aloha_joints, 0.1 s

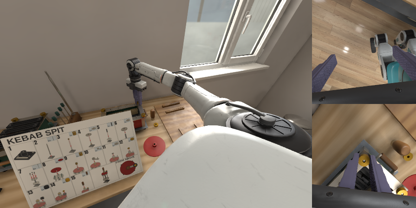R joints 76 45 -63 52 -108 97 91, 574 -450 127, 0 0 -100, -100 -4 0, 23. L joints 12 127 26 129 -38 92 -135, 248 279 365, 0 0 -100, 0 -100 0, 128. Torso joints 339. Base. Head -52 38. Camera 123 -68 561, 49 -62 -61, -79 -61 0
[0.207, 2.222, 0.453, 2.254, -0.657, 1.603, -2.355, 1.00, 1.320, 0.791, -1.091, 0.913, -1.892, 1.695, 1.586, 0.18, 0.339, 0.000, 0.000, 0.000, -0.909, 0.658]

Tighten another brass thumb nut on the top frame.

[0.204, 2.224, 0.454, 2.252, -0.656, 1.602, -2.355, 1.00, 1.308, 0.782, -1.061, 0.899, -1.916, 1.700, 2.062, 0.00, 0.339, 0.000, 0.000, 0.000, -0.909, 0.658]
